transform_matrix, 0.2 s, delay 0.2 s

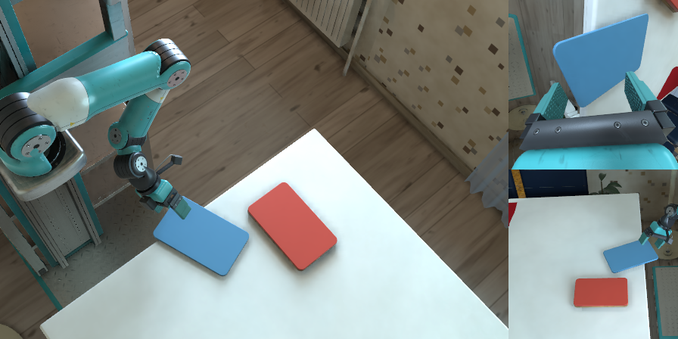R 400 126 818, 55 23 -80, 75 28 59, 94. Camera 981 -214 2411, -30 33 -89, 64 77 7
matrix: -0.359 0.754 0.550 0.400 0.933 0.279 0.226 0.126 0.017 0.594 -0.804 0.818; gripper: 0.094

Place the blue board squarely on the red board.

matrix: -0.360 0.727 0.584 0.409 0.933 0.272 0.235 0.126 0.012 0.630 -0.777 0.781
